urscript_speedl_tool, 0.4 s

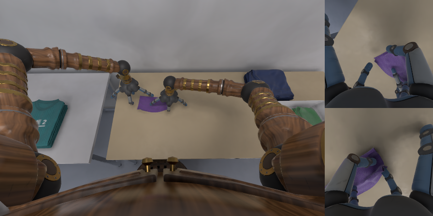R 47 886 493, 0 100 4, -2 4 -100, 25, tips 0 -23 175, 134 0 167, 0 21 174, -134 0 167. L -219 822 520, 0 100 -6, -5 6 100, 66, tips 0 42 179, 146 0 157, 0 -43 179, -146 0 158. Base. Camera 1702, 0 89 47, 100 0 0

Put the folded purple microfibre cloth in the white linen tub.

speedl(in_tool([0.000, 0.000, 0.000, 0.00, 0.00, 0.00]), a=5) # right
rq_move(212) # right
set_thumb([0.000, -0.026, 0.011]) # right
set_index([0.030, 0.000, -0.022]) # right
set_middle([0.000, 0.036, 0.017]) # right
set_ring([-0.030, 0.000, -0.020]) # right
speedl(in_tool([0.000, 0.000, 0.000, 0.00, 0.00, 0.00]), a=5) # left
rq_move(169) # left
set_thumb([0.000, 0.000, 0.000]) # left
set_index([0.000, 0.000, 0.000]) # left
set_middle([0.000, 0.000, 0.000]) # left
set_ring([0.000, 0.000, 0.000]) # left
set_base([0.000, 0.000, 0.000])
